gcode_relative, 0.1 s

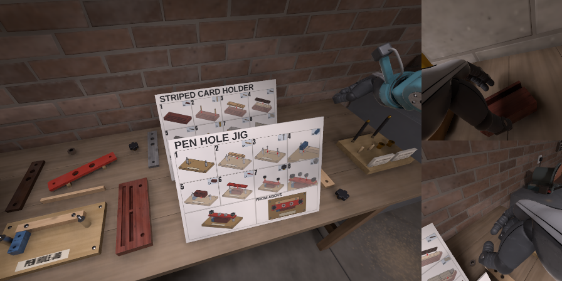R 561 -331 1174, 54 45 -71, 64 -77 0, 7, tips 17 31 107, 18 63 108, 6 43 74. L 361 722 921, 24 24 -94, 69 -72 -1, 70, tips 15 -5 124, 21 -90 125, 4 -90 125. Base. Head 0 45. Camera 126 0 1441, 71 0 -70, 0 -100 0

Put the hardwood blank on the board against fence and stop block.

T2 G91 G1 X1.5 Y1.4 Z-6.1 A0.0 B0.0 C0.0 S66.7
T2 M100 (thumb) 0.0 -4.3 0.1
T2 M100 (index) 0.0 3.9 0.3
T2 M100 (middle) 0.0 3.4 0.0
